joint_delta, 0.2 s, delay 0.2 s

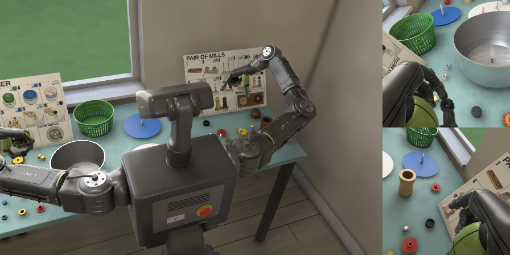R joints 89 70 -72 69 119 -87 -37, 480 -417 221, -19 18 -97, 71 71 -1, 72, tips 15 -12 123, 16 106 124, 6 44 74, -10 40 66, -21 39 59. L joints 85 62 -89 48 132 -94 -66, 462 449 115, -33 -19 -93, -51 86 1, 7, tips 18 -30 107, 18 -62 108, 6 -44 66, -10 -41 59, -22 -41 54. Torso joints 370. Base. Camera -544 219 1079, 68 -30 -67, -35 -94 6

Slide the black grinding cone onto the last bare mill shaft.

R488499515500494498501501t500500500i499500500m500500500r500500499l500500500 L595496498492486427559496t499498499i500505498m500499499r500499500l500500499 T501 B500500500
